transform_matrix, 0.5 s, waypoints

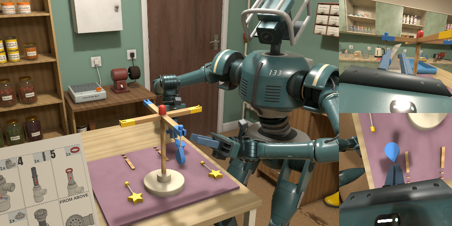R 422 -182 94, 18 29 -94, 97 -21 12, 2. L 559 65 210, 85 -37 37, -34 -93 -13, 26. Base. Camera 1216 649 639, -63 -68 -36, -73 69 -1
right matrix: 0.158 0.971 0.179 0.422 0.934 -0.206 0.293 -0.182 0.322 0.121 -0.939 0.094; gripper: 0.002
left matrix: -0.397 -0.343 0.851 0.559 0.014 -0.930 -0.368 0.065 0.918 -0.135 0.374 0.210; gripper: 0.026
base: 0.000 0.000 0.000

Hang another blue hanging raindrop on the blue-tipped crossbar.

right matrix: -0.115 0.908 0.403 0.472 0.987 0.151 -0.060 -0.174 -0.115 0.391 -0.913 0.131; gripper: 0.000
left matrix: -0.185 -0.687 0.702 0.497 -0.277 -0.649 -0.709 0.041 0.943 -0.326 -0.070 0.157
